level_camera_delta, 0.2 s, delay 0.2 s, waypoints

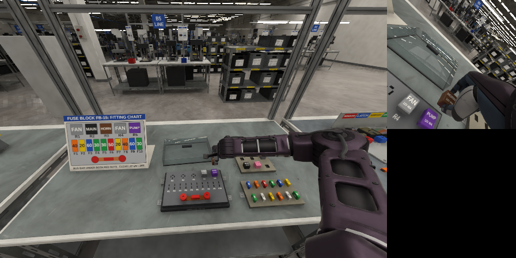R 105 496 429, 0 100 0, -5 0 100, 12, tips 13 23 104, 12 56 105, 6 38 53, -8 34 48, -18 34 43. Base. Head -14 35. Camera 599, 0 58 81, 100 0 0

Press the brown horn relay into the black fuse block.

R407507465500500500488t505538480i509461477m500500500r500500500l500500499 B500499500 E499500
